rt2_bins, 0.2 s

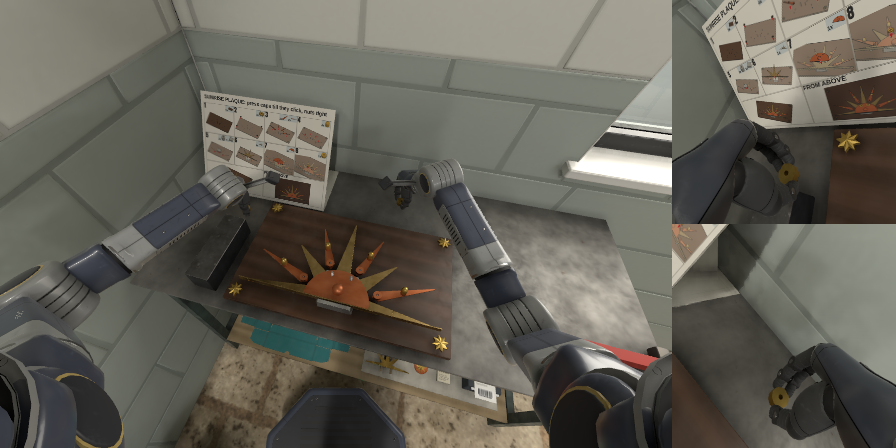R 638 -188 93, 4 0 -100, 100 6 4, 16, tips 14 30 124, 24 63 126, 5 60 125, -10 43 56, -22 42 50. L 608 253 98, 5 2 -100, -92 -38 -5, 17, tips 15 -30 124, 23 -63 125, 6 -62 125, -10 -43 56, -22 -41 51. Base. Head 0 53. Camera 108 1 683, 60 0 -80, 0 -100 0

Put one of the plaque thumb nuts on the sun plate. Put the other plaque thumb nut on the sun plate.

0 128 128 128 128 128 128 252 128 128 128 128 128 128 128 128 128 128 128 128 128 128 128 103 93 129 128 128 143 250 128 128 128 128 128 128 128 128 128 128 128 128 128 128 128 128 128 128 128 128
